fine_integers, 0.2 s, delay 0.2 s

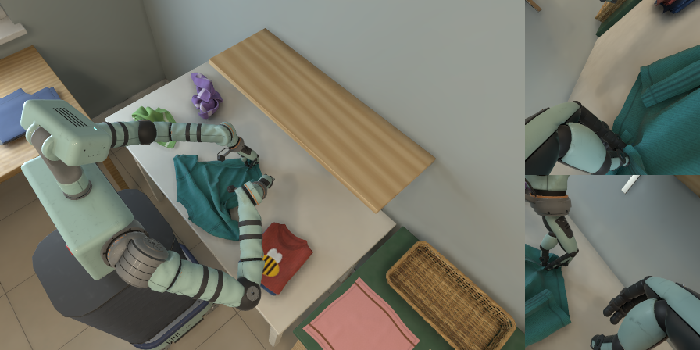R 521 -169 117, 12 9 -99, 96 26 14, 24, tips 13 21 104, 18 58 105, 4 58 106. L 585 -7 16, 0 0 -100, -64 76 -1, 0, tips 12 -30 105, 18 -41 105, 4 -41 105. Base. Camera 101 -643 1276, 34 39 -86, 76 -65 0
52092,-16868,11690,18740,24573,2211,2432,1267,2063,10435,1753,5751,10543,356,5759,10573,58531,-701,1583,-10762,29477,-68,0,1242,-3027,10498,1776,-4095,10513,439,-4144,10517,0,0,0

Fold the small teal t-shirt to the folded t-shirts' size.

52152,-16901,11645,18751,24585,2186,2431,1268,2072,10435,1762,5830,10530,362,5763,10587,58572,-643,1667,-10823,29447,-112,0,1843,-6874,8297,1451,-1726,9093,428,-2982,9754,11,1,0
